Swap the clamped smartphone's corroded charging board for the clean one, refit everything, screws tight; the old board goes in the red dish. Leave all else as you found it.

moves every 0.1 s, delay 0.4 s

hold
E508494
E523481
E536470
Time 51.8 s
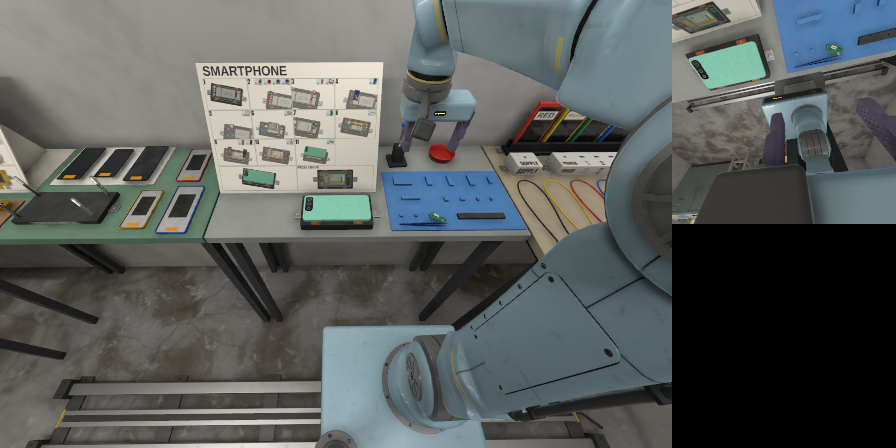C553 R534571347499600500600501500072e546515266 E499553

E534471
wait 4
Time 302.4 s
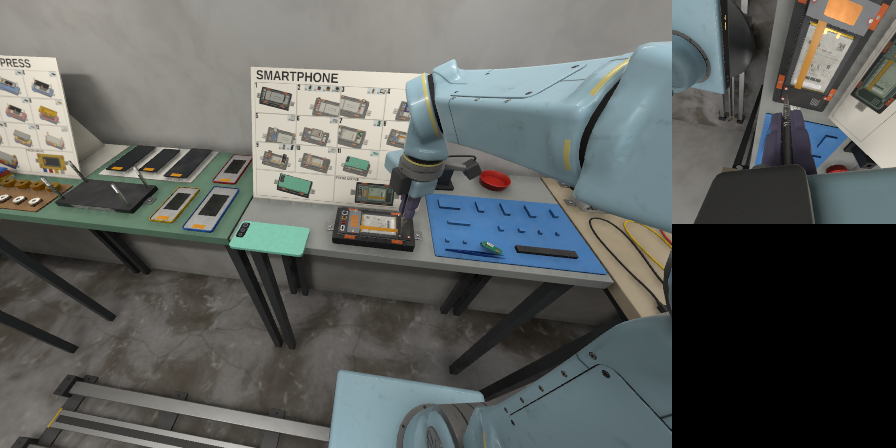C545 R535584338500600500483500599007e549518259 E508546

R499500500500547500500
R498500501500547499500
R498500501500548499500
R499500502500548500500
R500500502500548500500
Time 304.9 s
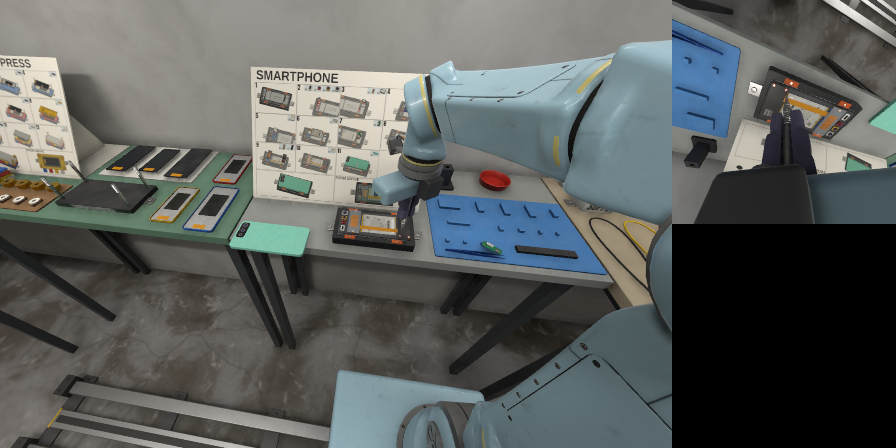C545 R535584339500600499409499459007e549518261 E508546

R499505500500457500500
R499505501499452500500
R498505501499451499500
R498505500499450499500
R499505499500449500500
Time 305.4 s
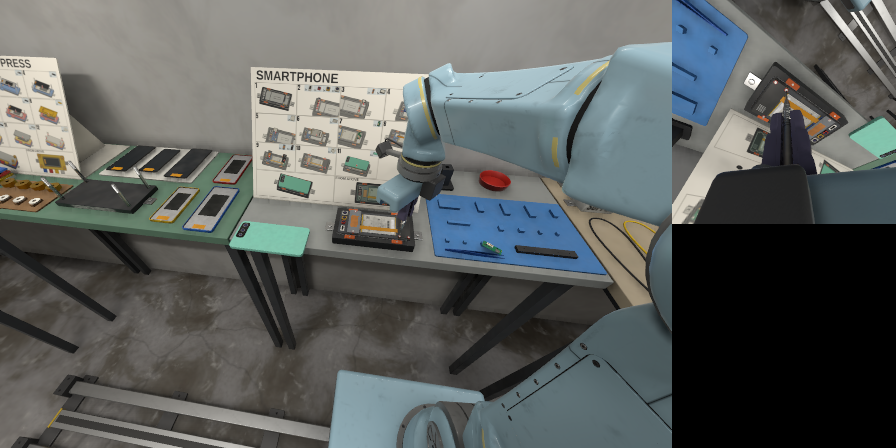C545 R535585339500600500431500427007e549518261 E508546

R499505500499450500500
R498505500499451499500
R498505499499451499500
R499505498500450500500
R499505498500450500500
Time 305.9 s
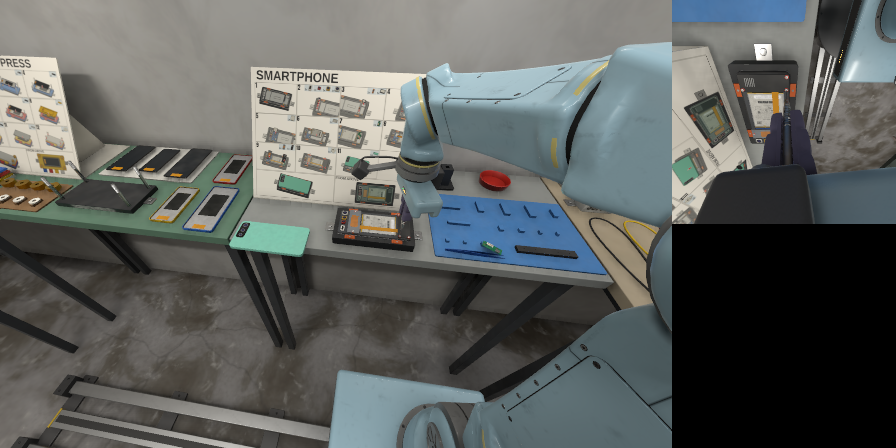C545 R534585339500600501526501403007e549518261 E508546

R500505499499451500500
R500505499499450500500
R500505499499450500500
R500505498500451500500
R501505498500451500500
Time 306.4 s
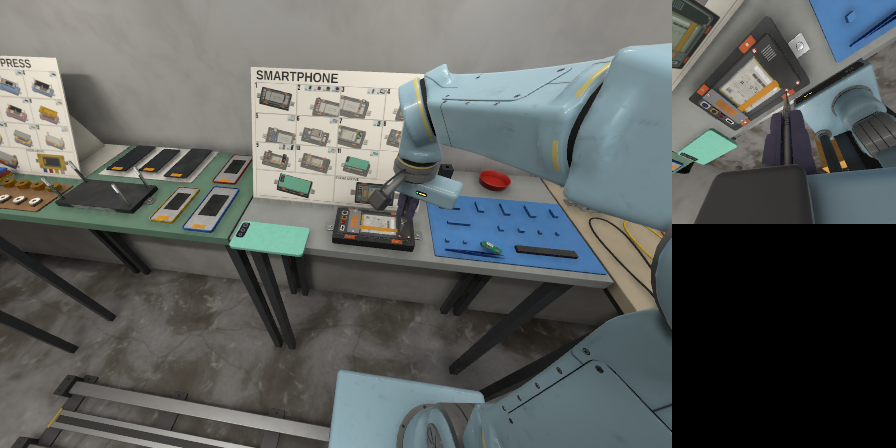C545 R533585339500600501589500454007e549518260 E508546

R501505498500451500500
R501505499499451500500
R501505500499450500500
R502505500499450500500
R502505499500450500500
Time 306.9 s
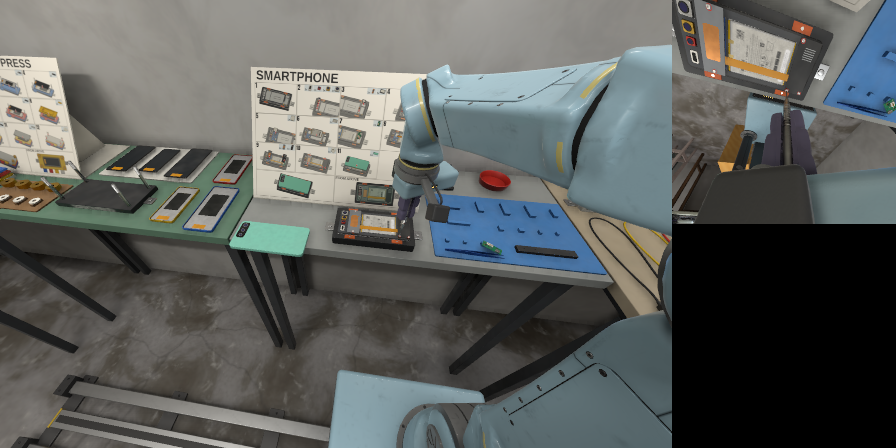C545 R533585338500600501590500543007e549518259 E508546

R502505500500450500500
R502505501499450500500
R502504501499453500500
R501500500500471500500
R501496500
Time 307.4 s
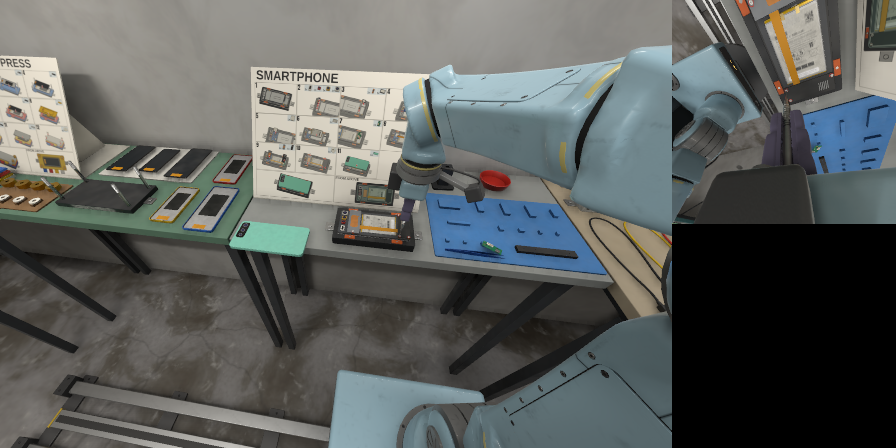C545 R534585338499600501510499599007e549518259 E508546

R501495500
hold
hold
hold
R499501500500520500500
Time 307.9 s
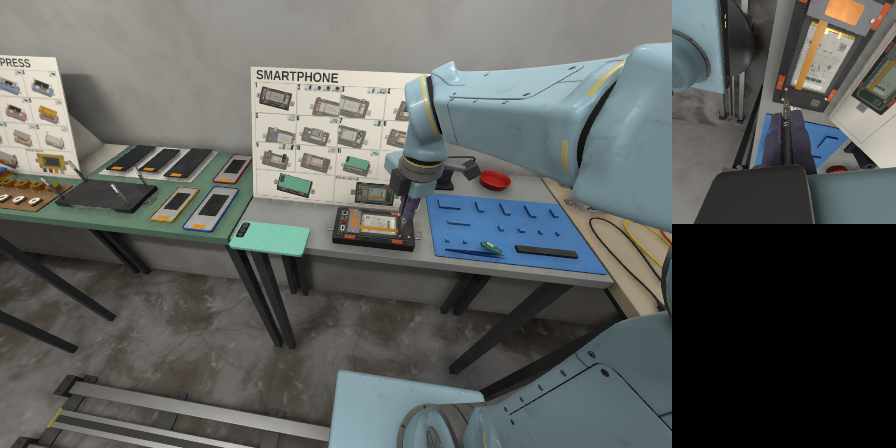C545 R535583338500600500467500594007e549518259 E508546

R498502500500541500500
R498502500500548500500
R498501499501548500500
R499501500501547500500
R499500501500548500500
R499500501500549500500
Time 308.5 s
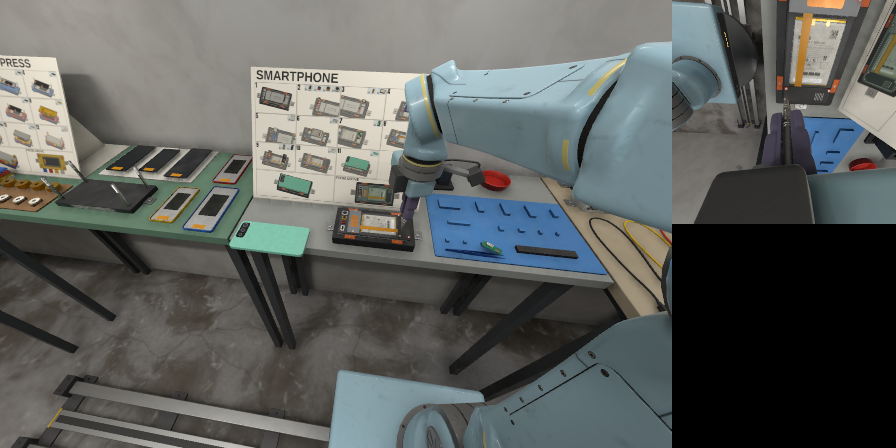C545 R534584338499600500506500600007e549518259 E508546

R498500501500549499500
R498500501500548499500
R499500502500548500500
R500500501500547500500
R500501502500547500500
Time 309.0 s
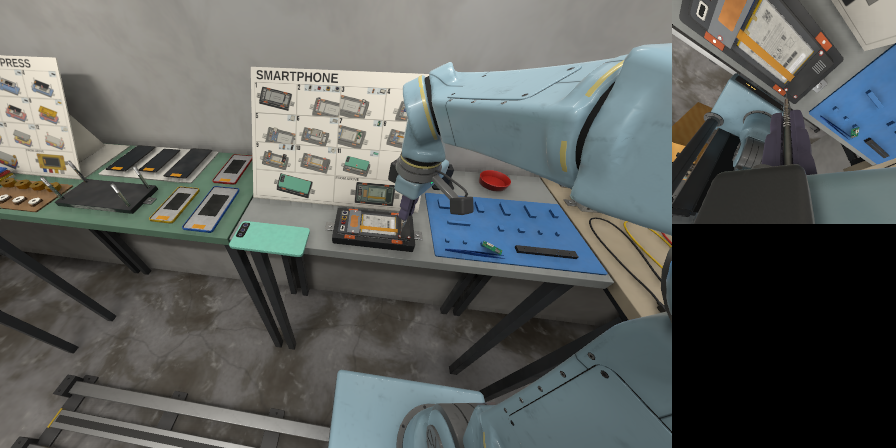C545 R534584338499600501577500563007e549518259 E508546

R500500502500548500500
R501500502500549500500
R501500501500548500500
R501500500501548500500
R501500501501548500500
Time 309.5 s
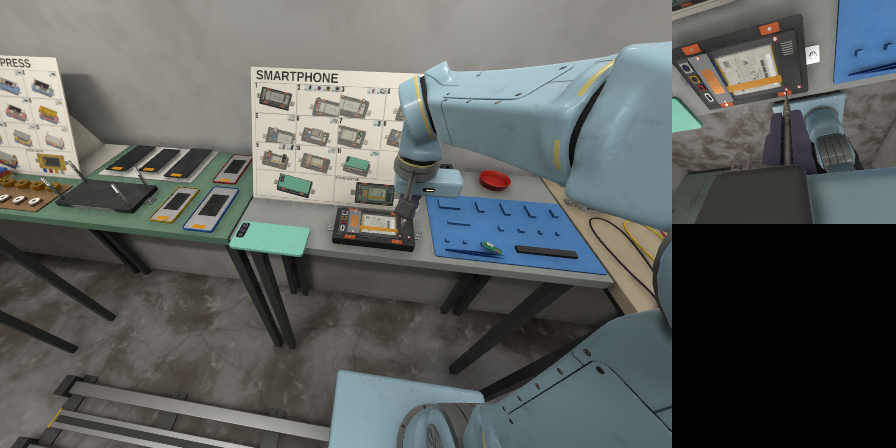C545 R533584339500600500597500478007e549518260 E508546

R501500501500549500500
R501500501500549500500
R502500500500548500500
R502500500500548500500
R501500500501548500500
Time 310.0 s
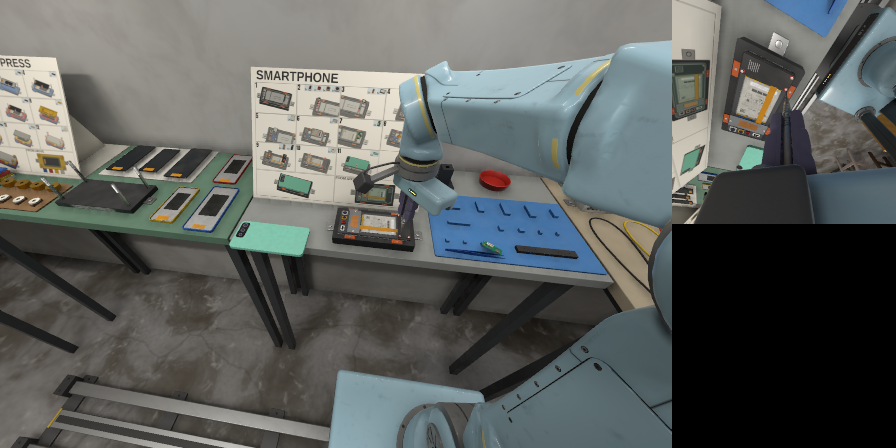C545 R534584339501600501541500409007e549518261 E508546

R501500499501548500500
R502500499500548500500
R501500499500548500500
R501501499501531500500
R500503499501506500500
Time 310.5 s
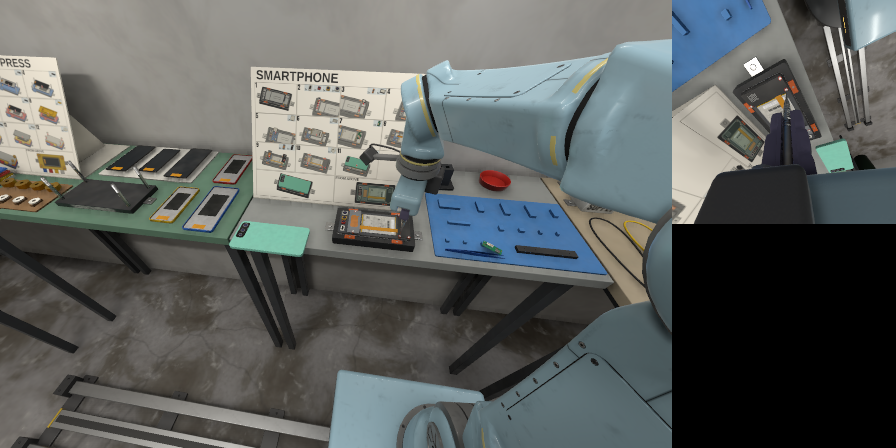C545 R535584339501600500444500417007e549518261 E508546

R500504500500490500500
R500504501499483500500
R499505501499473500500
R499505501500460500500
R499505501500452500500
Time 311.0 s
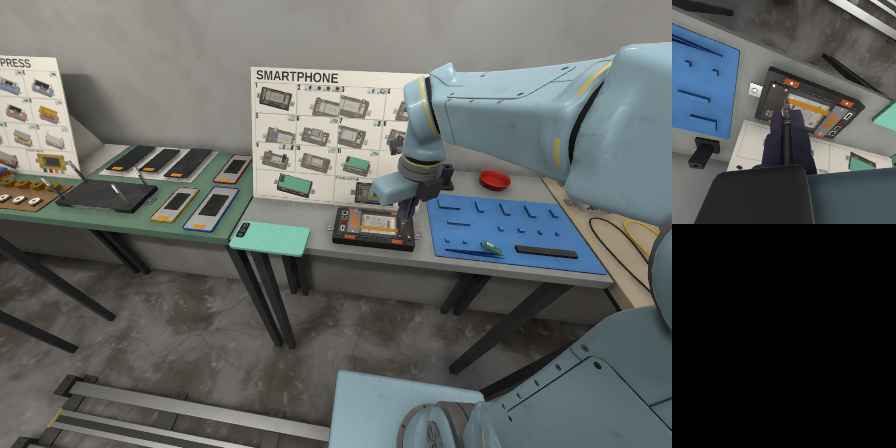C545 R535585339500600500410500456007e549518260 E508546

R498505501499451500500
R498505501499450500500
R498505500500450500500
R498505500500450500500
R498505499500450500500
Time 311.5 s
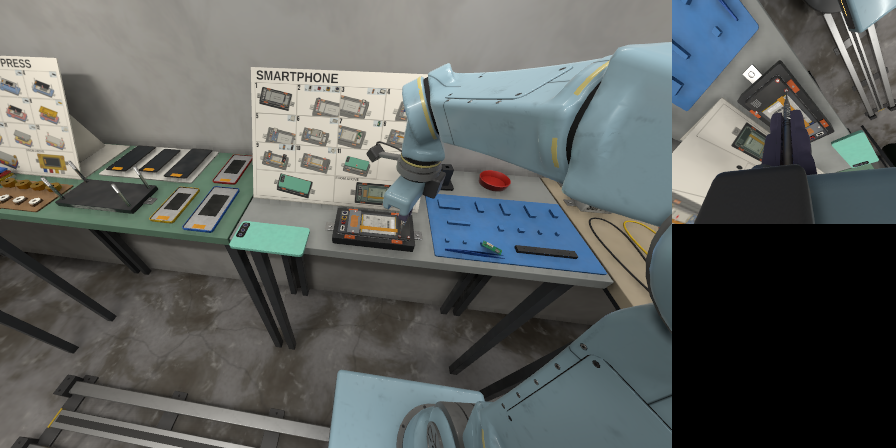C545 R535585339500600500458500409007e549518261 E508546

R498505500499451500500
R498505499499450500500
R499505499499451500500
R499505498500451500500
R499505498500450500500
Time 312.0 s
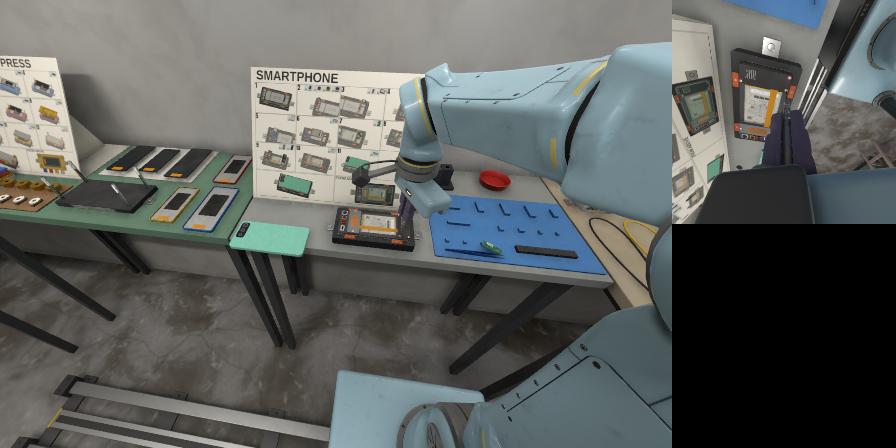C545 R534585339500600501539500408007e549518261 E508546

R499505499499451500500
R500505499499451501500
R500505499499451501500
R500505498500450500500
R500505498500450500500
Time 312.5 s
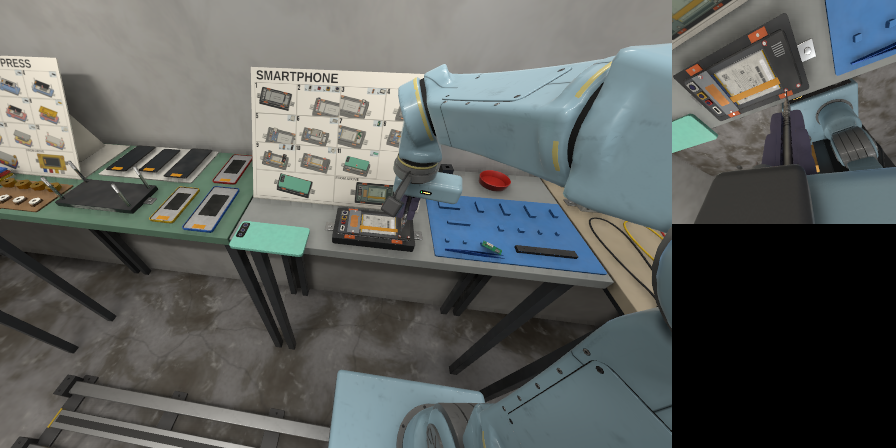C545 R533585339501600501597500477007e549518260 E508546

R501505499499450501500
R502505499499451501500
R501505500499451500500
R501505499500451500500
R501503500499452500500
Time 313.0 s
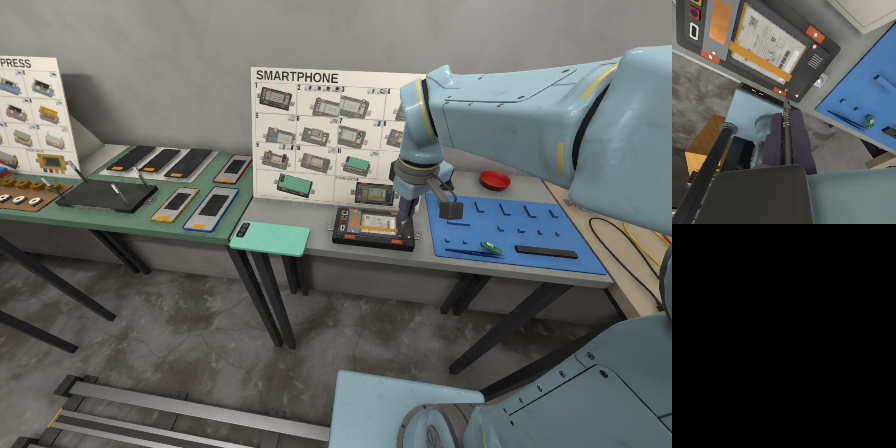C545 R534585338500600501577499564007e549518259 E508546

R502502501499452501500
R500501502499465500500
R499500504500483500500
R498500504
R499500502
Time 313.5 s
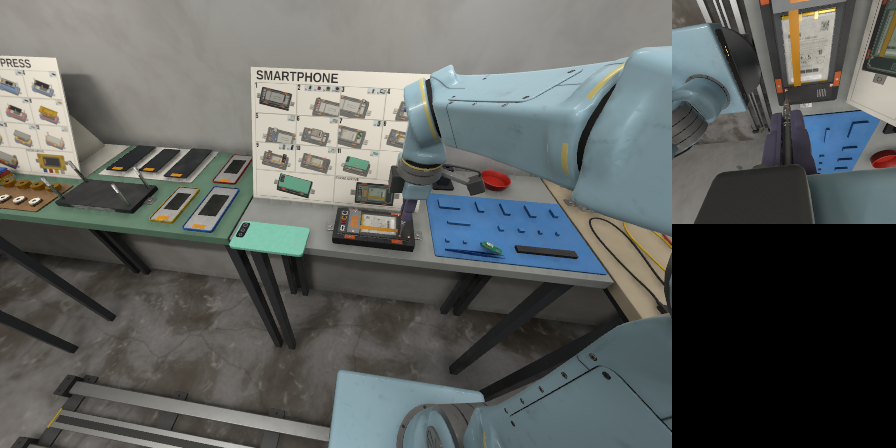C545 R534585338500600501496499600007e549518259 E508546

hold
hold
R501498498500521500500
R501497496500542500500
R500498496500548500500
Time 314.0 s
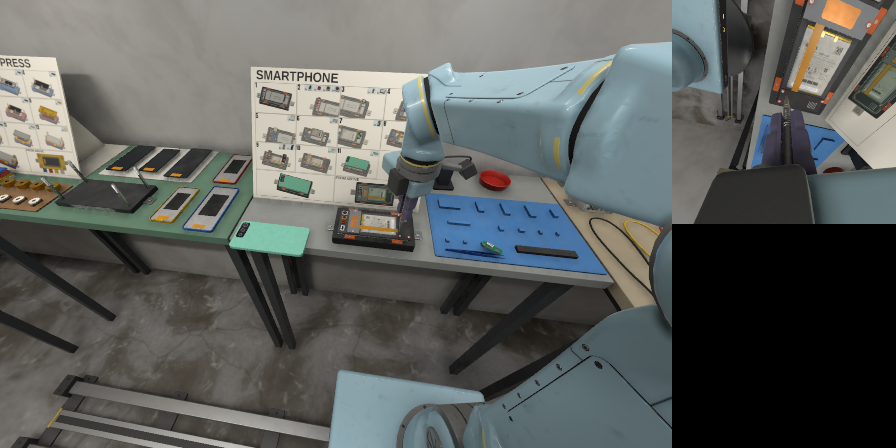C545 R534585339499600500465500594007e549518261 E508546

R498499498500548499500
R499500500500547499500
R499500501500548500500
R499501501500547500500
R499501501500547500500
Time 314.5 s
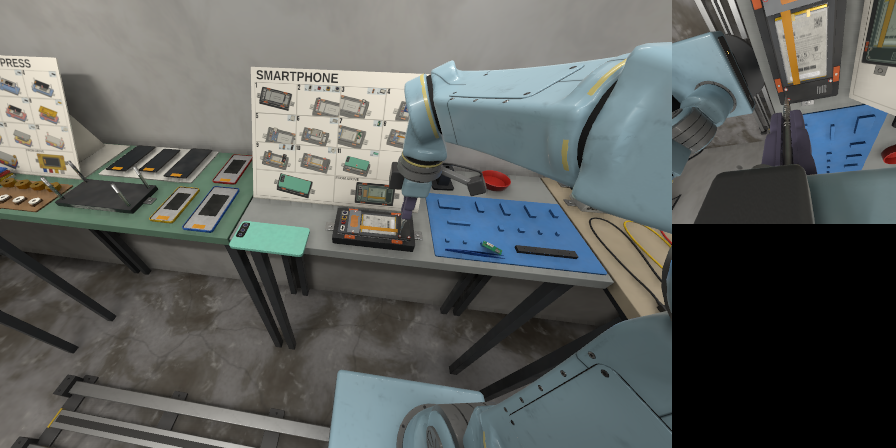C545 R534584338499600500531500595007e549518259 E508546

R499500501500548500500
R499500501500547499500
R499500502500547499500
R500500501501547500500
R500500501501549500500
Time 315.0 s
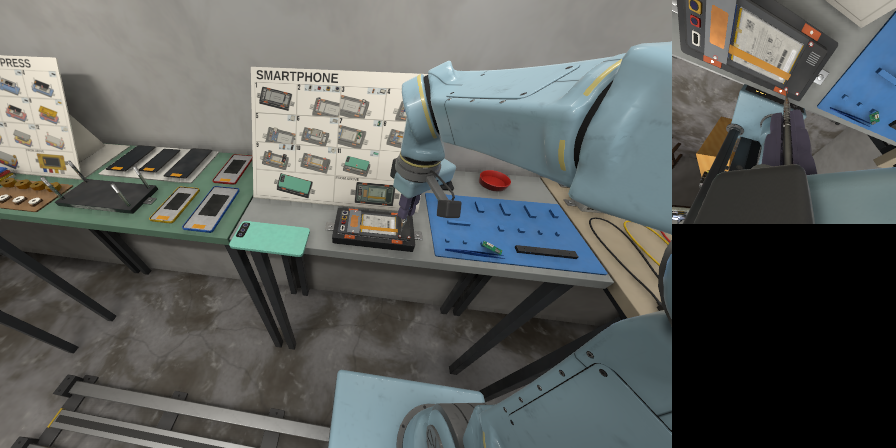C545 R534584338499600500590500543007e549518259 E508546

R500500502500550500500
R501500502500550500500
R501500501500549500500
R501500501500549500500
R501501502500549500500
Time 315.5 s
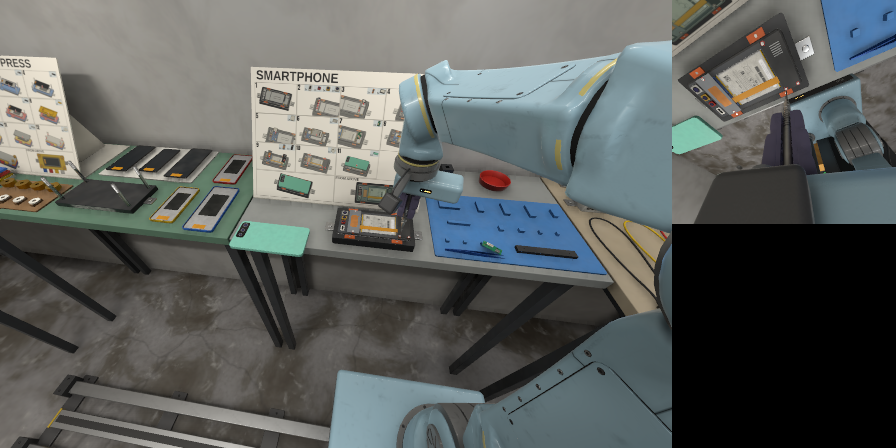C545 R533584339501600500584500446007e549518260 E508546

R501501500501541500500
R501503500501519500500
R500504500500497500500
R500504500500486500500
R499505499500479500500
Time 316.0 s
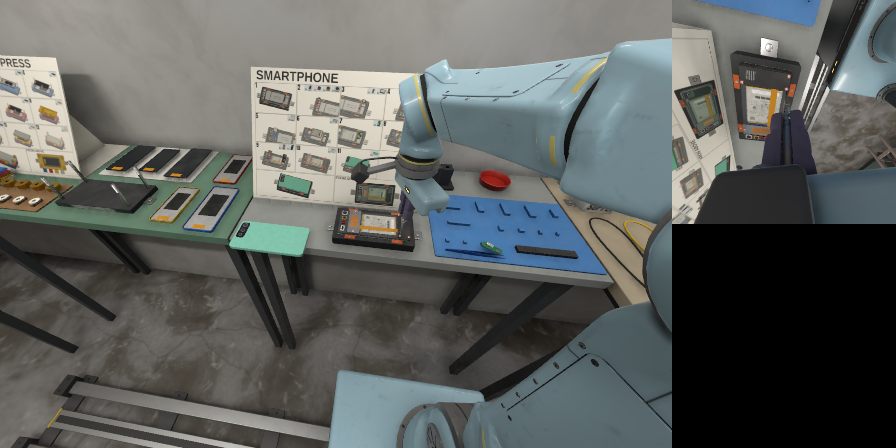C545 R534584339501600500511500401007e549518261 E508546

R499505499500466500500
R499505499499456500500
R499505499499452500500
R499505499499452500500
R499505499499452500500
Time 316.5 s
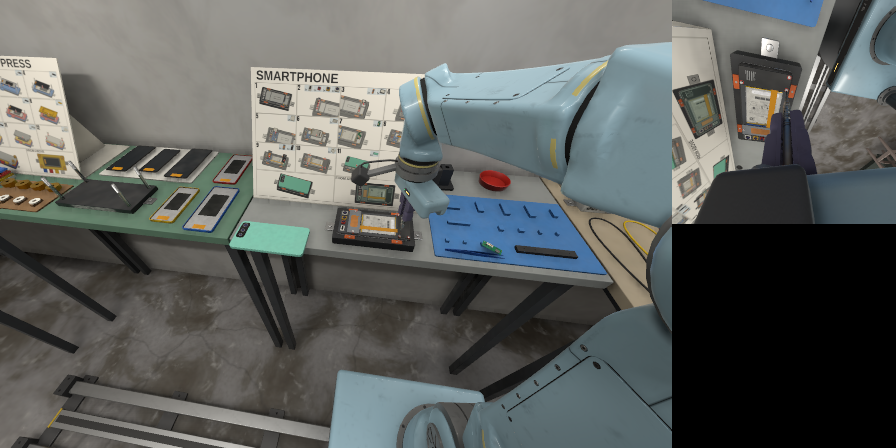C545 R534585339501600501540501408007e549518261 E508546

R500505498500451500500
R500505498500451500500
R500505498500451500500
R501505499499451500500
R501505499499451500500
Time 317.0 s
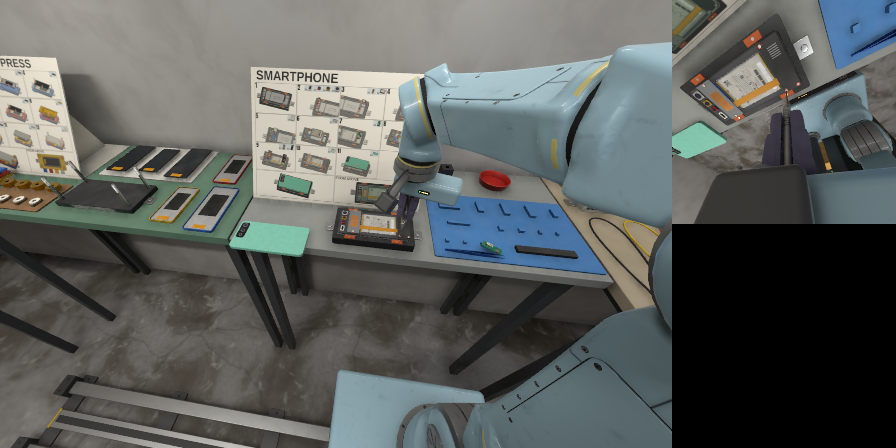C545 R533585339500600500594500466007e549518261 E508546

R501505499499451500500
R501505499500451500500
R501505499500451500500
R502505499500451500500
R501505500499451500500
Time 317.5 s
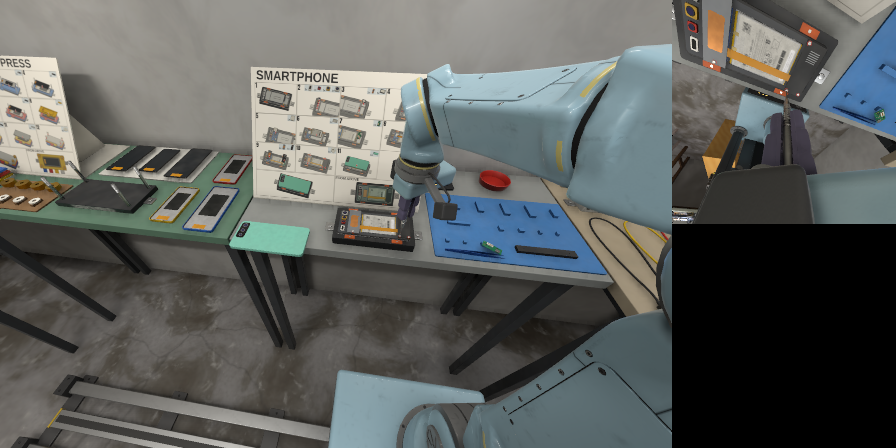C545 R534585338499600500579500561007e549518260 E508546

R502504500499452500500
R502502501499451500500
R501501502500463501500
R499500504
R498500504500496500500
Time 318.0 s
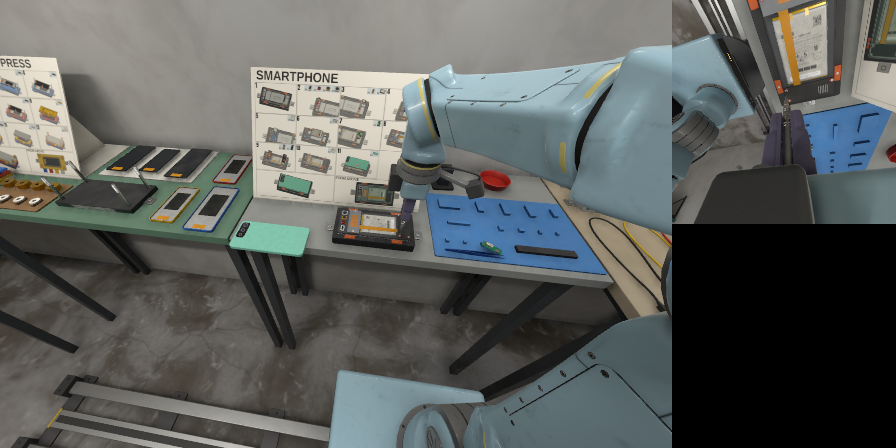C545 R534585338500600500509500600007e549518259 E508546

R499500502
hold
hold
R500497500500521500500
R500495499500541500500
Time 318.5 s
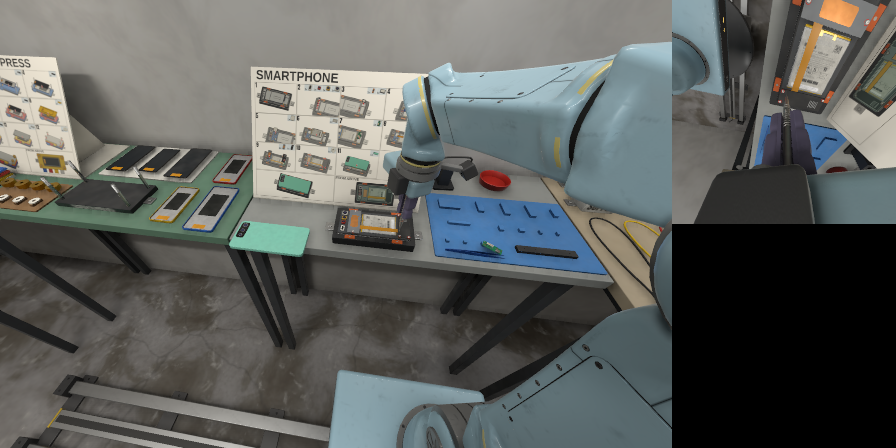C545 R534585339499600500467500595007e549518261 E508546

R500496499500548500500
R501498499500548499500
R503500499500548499500
R504500498501549500500
R505500498501549500500
R505500499500549500500
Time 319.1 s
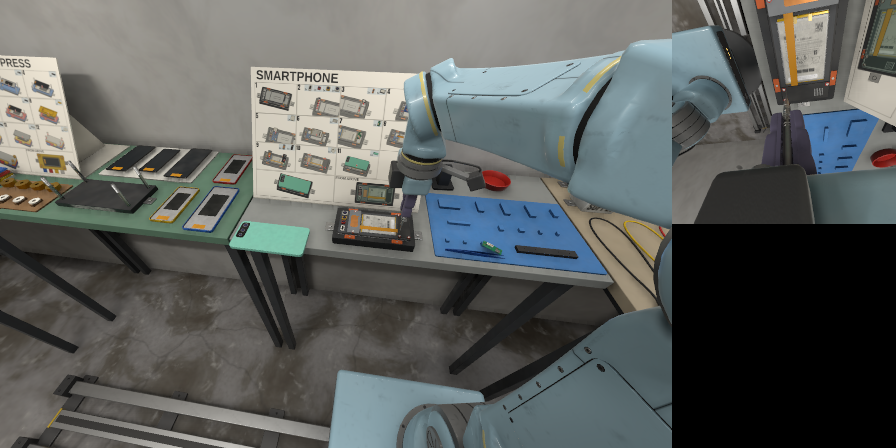C545 R534583339499600500525500597007e549518260 E508546

R505501500500548500500
R505500500500549500500
R503501500500549499500
R502501500500545499500
R501501500500528500500
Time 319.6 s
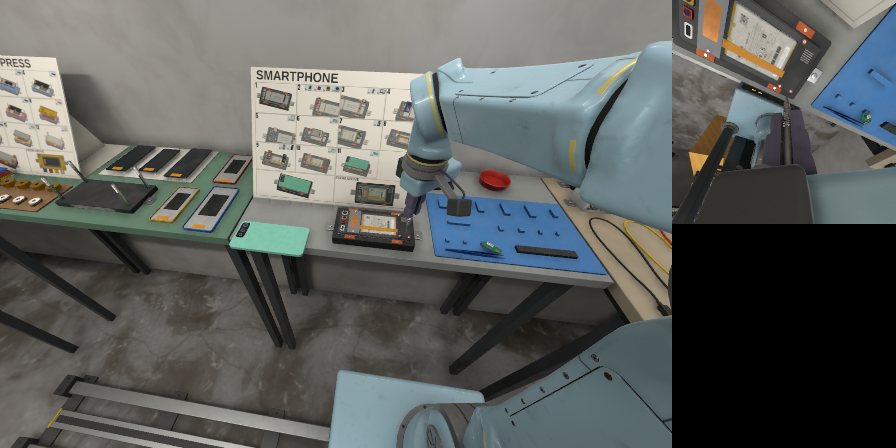C545 R536583338499600501589500546007e549518258 E508546

hold
hold
hold
R500502501500520500500
R501503502500541500500
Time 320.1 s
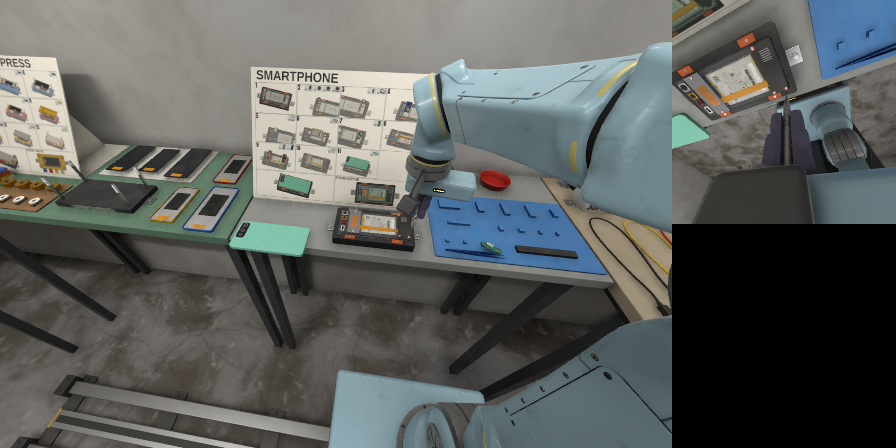C545 R538583338501600501595500467007e549518258 E508546

R501503502500548500500
R501501501500547500500
R501500501500547500500
R501500500501547500500
R501500500501548500500
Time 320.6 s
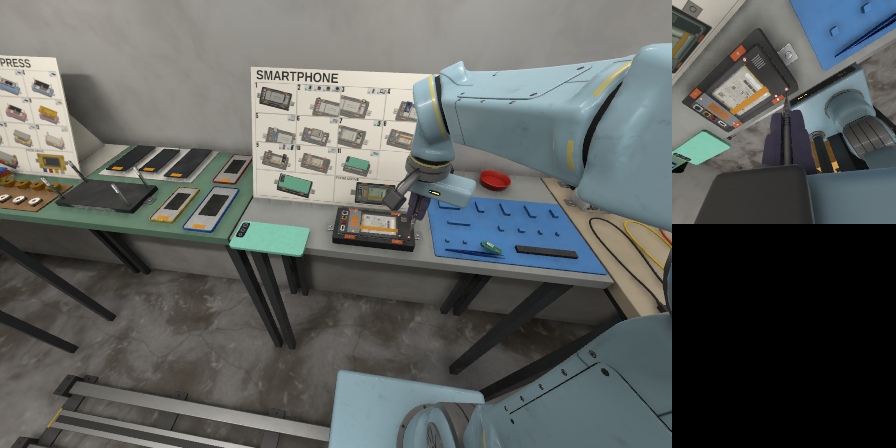C545 R538584338501600500581500441007e549518259 E508546

R501500500500548500500
R502500500500547500500
R502500499501544500500
R501501499501527500500
R500503500500510500500
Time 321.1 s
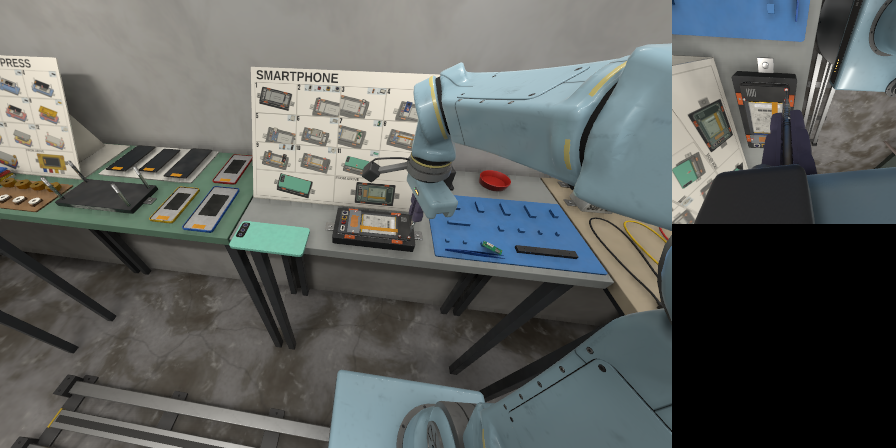C545 R539584339501600500494500400007e549518260 E508546

R500503501
hold
hold
R500500500
R500498500
